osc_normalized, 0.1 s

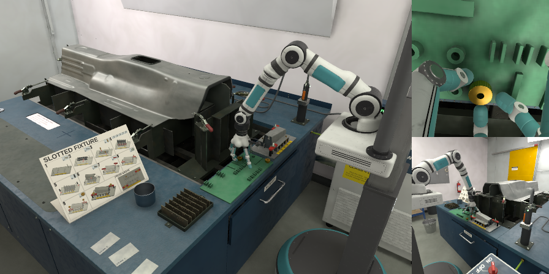R 586 106 28, 0 0 -100, 74 67 0, 37, tips 0 -27 146, 110 -36 132, 16 22 146, -15 21 146, -110 -35 132. Base. Camera -166 1357 996, 54 -68 -50, -78 -62 0

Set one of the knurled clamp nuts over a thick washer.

[0.000, 0.000, 0.000, 0.000, 0.000, 0.000, 0.60, 0.000, 0.012, 0.000, 0.000, 0.000, 0.000, -0.010, -0.013, 0.000, 0.007, -0.013, 0.000, 0.000, 0.000, 0.000, 0.000, 0.000, 0.000]
